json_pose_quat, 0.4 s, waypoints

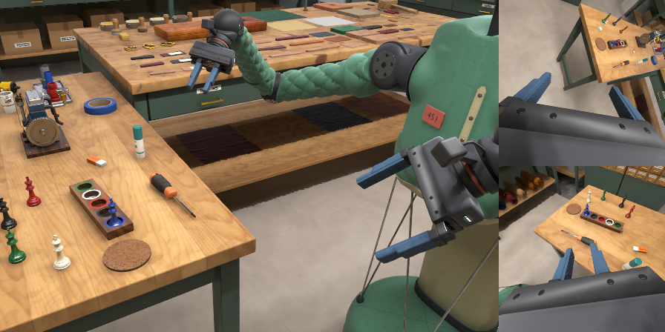R 620 -404 231, 66 47 -59, 68 -71 19, 32. L 653 257 250, 52 -55 -66, -43 -83 36, 110. Camera 1051 592 597, -44 -75 -48, -87 50 1
{"right": {"position": [0.620, -0.404, 0.231], "rotation": [0.088, -0.810, -0.369, -0.447], "gripper": 0.032}, "left": {"position": [0.653, 0.257, 0.250], "rotation": [0.253, 0.898, -0.146, 0.329], "gripper": 0.110}}

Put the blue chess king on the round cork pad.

{"right": {"position": [0.733, -0.319, 0.201], "rotation": [0.058, -0.878, -0.233, -0.415]}, "left": {"position": [0.653, 0.257, 0.249]}}
